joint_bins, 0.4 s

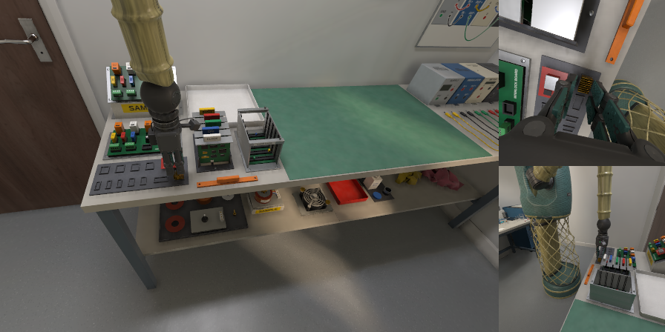R joints 118 4 -4 113 19 -5 58, 622 -284 60, 0 -1 -100, -99 -14 0, 28. Torso joints 806. Base. Camera 112 -412 580, 69 -13 -71, -9 -99 9

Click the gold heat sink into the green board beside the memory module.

128 130 128 130 127 130 127 64 128 128 128 128
